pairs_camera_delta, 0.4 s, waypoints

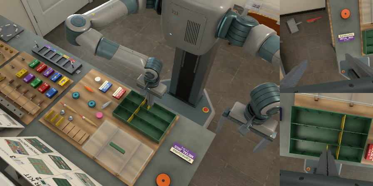R 53 50 1168, 1 57 82, -82 -46 33, 1. L 345 164 850, 1 57 82, -82 -46 34, 128. Base. Camera 1053, -1 -57 -82

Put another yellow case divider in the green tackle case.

R: position x=+0 y=+7 z=+10 rotation rx=+0.0 ry=+0.0 rz=-0.1 grip=-1 | L: rotation rx=-0.1 ry=+0.0 rz=+0.0 | base forward=+0 left=+0 turn_left=+0.0
